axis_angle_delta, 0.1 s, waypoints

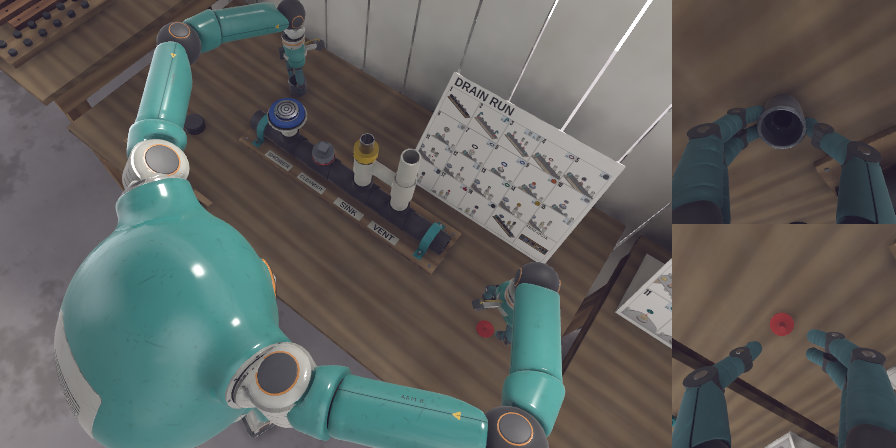R 544 -328 78, 1 1 -100, 47 88 1, 49, tips 0 -34 145, 12 33 146, -12 33 147. L 567 519 39, 0 0 -100, -32 -95 0, 40, tips 0 28 144, 12 -29 146, -12 -30 146. Base. Camera 89 -367 1101, 26 37 -89, 83 -56 1

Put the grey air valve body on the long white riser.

right position: 0.0 0.0 0.0; rotation: 0.06 -0.42 0.91 0.2; gripper: 5.0; thumb: 0.0 0.0 0.0; index: 0.0 0.0 0.0; middle: 0.0 0.1 0.0
left position: 0.0 0.0 2.5; gripper: 2.6; thumb: 0.0 -4.0 -2.1; index: 0.0 3.4 -1.3; middle: 0.0 3.5 -1.3
base: 0.0 0.0 0.0
